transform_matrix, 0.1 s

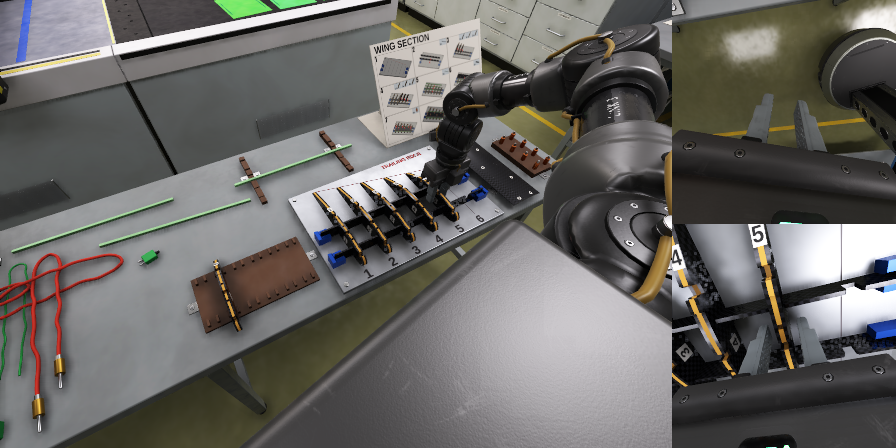R 401 -635 881, 0 0 -100, -19 -98 0, 32. L 367 448 973, 0 0 -100, -53 -85 0, 26. Base. Camera 108 -47 1524, 48 -39 -79, -63 -78 0
right matrix: 0.982 -0.187 -0.003 0.401 -0.187 -0.982 0.000 -0.635 -0.003 0.001 -1.000 0.881; gripper: 0.032
left matrix: 0.850 -0.527 0.001 0.367 -0.527 -0.850 -0.001 0.448 0.002 0.000 -1.000 0.973; gripper: 0.026
base: 0.000 0.000 0.000

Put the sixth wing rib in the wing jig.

right matrix: 0.982 -0.187 -0.003 0.401 -0.187 -0.982 0.000 -0.636 -0.003 0.001 -1.000 0.881; gripper: 0.034
